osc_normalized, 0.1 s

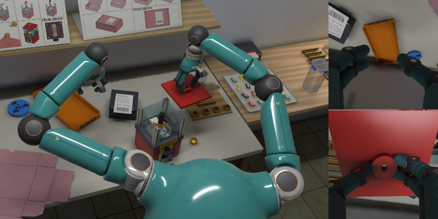R 519 68 284, -1 0 -100, -60 80 1, 26, tips 0 -22 145, 12 22 146, -12 20 146. L 431 432 296, 30 17 -94, -56 83 -3, 40, tips 0 29 145, 12 -28 146, -12 -28 146. Base. Camera -658 239 1318, 71 -6 -70, 3 -99 12

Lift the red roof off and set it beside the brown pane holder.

[0.066, -0.035, -0.114, 0.000, 0.000, 0.000, 0.83, 0.000, 0.000, 0.000, 0.000, 0.000, 0.000, 0.000, 0.000, 0.000, 0.000, 0.000, 0.000, 0.000, 0.000, 0.000, 0.36, 0.000, 0.000, 0.000, 0.000, 0.000, 0.000, 0.000, 0.000, 0.000, 0.000, 0.000, 0.000]
